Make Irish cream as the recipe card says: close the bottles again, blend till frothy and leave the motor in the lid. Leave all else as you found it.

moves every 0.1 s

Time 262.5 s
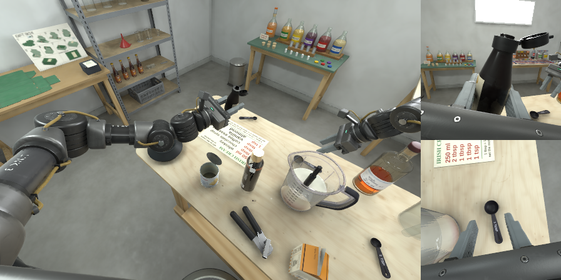C549 R611642359460587527554499584046e642551283 L527597378581498559558520421040e412582323 E505549

R503519499497497499500
R500508499
hold
hold
hold
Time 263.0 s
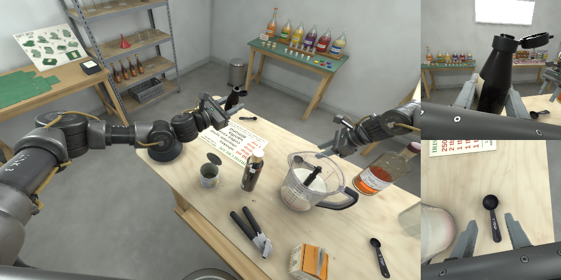C548 R612647359460588524552501585046e640554286 L527598379581498559558520421040e412582323 E505549

R500506500500501500500
R500513499
R500524497500501500500
R500533497500502500500
R500537498
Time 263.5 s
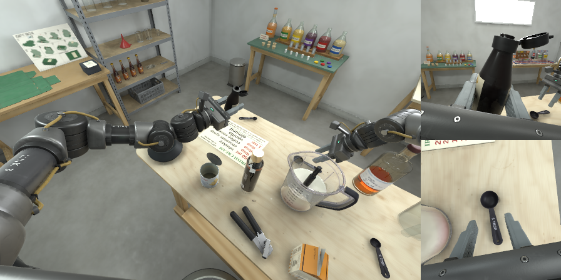C548 R612656359460588524554501584046e639560287 L527598379581498559558520421040e412582323 E505549

R500535499
R500528499
R500521499
R500513500
R500508500
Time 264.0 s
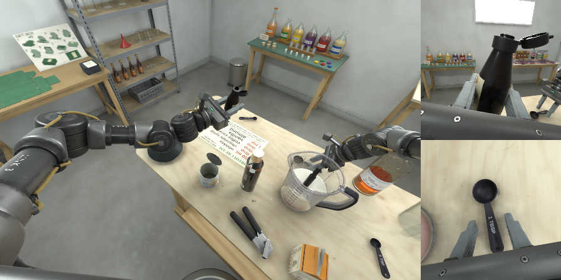C549 R612670358460588525554501584046e635569289 L527598379581498559558520421040e412582323 E505549

hold
R500501500
hold
R500500500500500500496
hold
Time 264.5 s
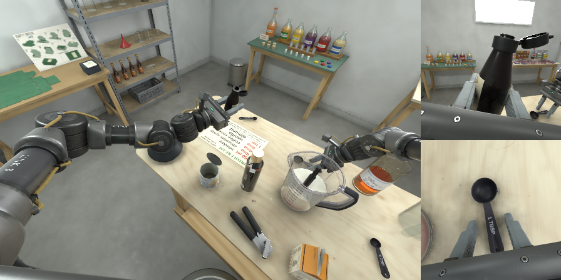C548 R612671358460588525554501584046e635570289 L527598379581498559558520421040e412582323 E505549

hold
R500499499500500500496
hold
R500500500500500500496
R500500500
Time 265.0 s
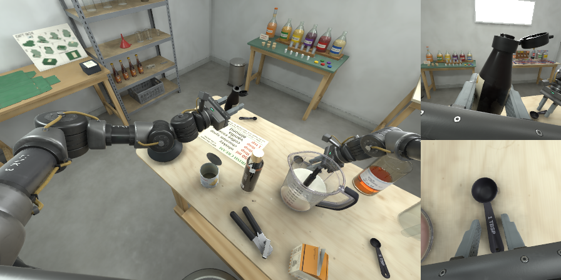C548 R612671358460588525554501584035e635570289 L527598379581498559558520421040e412582323 E505549

R500500500500500500496
hold
R500500500500500500496
hold
R499499500500500500496
